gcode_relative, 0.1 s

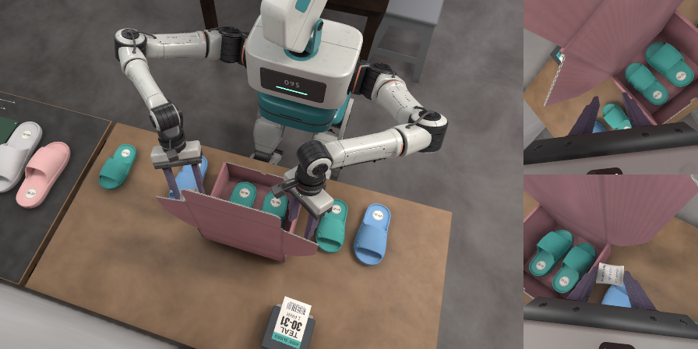R 539 -187 140, 38 24 -89, 43 -90 -5, 61. L 545 153 202, 26 3 -97, -54 -82 -17, 55. Base. Camera 870 191 1178, -40 -17 -90, -33 94 -3

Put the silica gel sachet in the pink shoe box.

T1 G91 G1 X-11.1 Y22.4 Z2.7 A-0.7 B0.6 C-3.5 S60.3
T2 G91 G1 X3.8 Y16.8 Z11.1 A2.3 B1.4 C-6.9 S46.8
